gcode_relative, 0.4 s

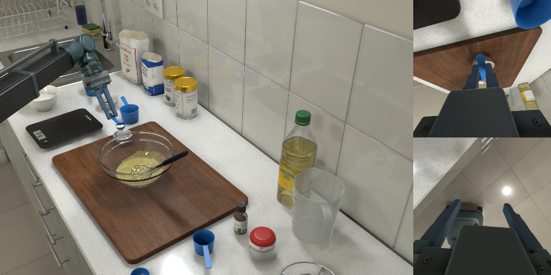R 732 -198 950, -1 0 -100, -3 -100 0, 80. L 261 779 999, 48 -38 -79, 72 68 11, 11. Camera 835 -404 1748, -18 82 -55, 98 21 -1

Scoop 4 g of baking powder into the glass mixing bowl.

T1 G91 G1 X0.0 Y0.1 Z0.0
T2 G91 G1 X-2.2 Y-1.6 Z5.4 A-4.1 B1.0 C3.0 S0.0
